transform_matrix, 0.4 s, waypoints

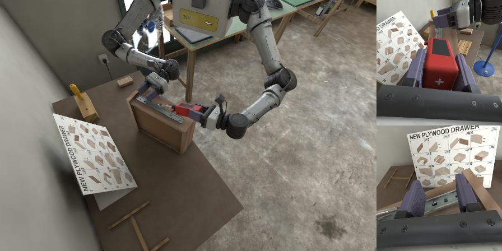R 548 -65 1104, 92 -33 -20, -34 -94 -4, 50. L 571 185 1146, -9 -99 -13, -95 13 -28, 42. Base. Camera 976 298 1700, -50 -17 -85, -39 92 5
right matrix: 0.174 -0.344 0.923 0.548 -0.103 -0.938 -0.330 -0.065 0.979 -0.038 -0.199 1.104; gripper: 0.050
left matrix: -0.295 -0.951 -0.091 0.571 -0.101 0.126 -0.987 0.185 0.950 -0.282 -0.133 1.146; gripper: 0.042
base: 0.000 0.000 0.000

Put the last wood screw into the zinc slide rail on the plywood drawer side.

right matrix: 0.173 -0.344 0.923 0.548 -0.103 -0.938 -0.331 -0.064 0.979 -0.038 -0.198 1.104
left matrix: -0.211 -0.977 -0.001 0.552 -0.055 0.012 -0.998 0.174 0.976 -0.211 -0.056 1.122; gripper: 0.032
